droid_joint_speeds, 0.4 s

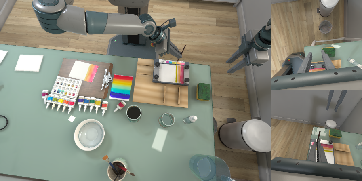R joints 101 -2 -101 107 -104 34 29, 433 314 134, 0 71 -70, 100 0 0, 5. L joints 132 77 -122 103 -79 97 -64, 496 543 178, 0 0 -100, 100 4 0, 40. Torso joints 555. Base. Camera 863 145 770, -31 -5 -95, -12 99 -1

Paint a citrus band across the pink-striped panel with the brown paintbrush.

[-0.02, 0.03, -0.01, -0.17, 0.26, -0.04, -0.35, 1.00, 0.00, 0.00, 0.00, -0.01, 0.00, 0.00, 0.00, 0.69, 0.000, 0.000, 0.000, 0.000]
